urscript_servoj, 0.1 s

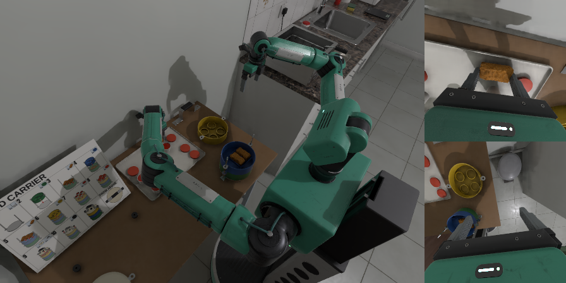R joints 114 61 -92 107 -73 104 -132, 524 -339 310, 0 0 -100, 0 -100 0, 110. L joints 89 8 -109 50 -78 75 -138, 760 67 24, 0 0 -100, 3 -100 0, 68. Torso joints 576. Base. Camera 93 538 1034, 36 -52 -78, -76 -65 8
servoj([1.9835, 1.0616, -1.5979, 1.8616, -1.2808, 1.8211, -2.3074]) # right
rq_move(0) # right
servoj([1.5613, 0.1385, -1.9010, 0.8714, -1.3662, 1.3063, -2.4080]) # left
rq_move(98) # left
set_torso([0.576])
set_base([0.000, 0.000, 0.0000])

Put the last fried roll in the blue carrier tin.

servoj([1.5606, 0.1369, -1.9006, 0.8687, -1.3652, 1.3079, -2.4094]) # left
rq_move(105) # left
set_base([0.000, 0.000, 0.0003])
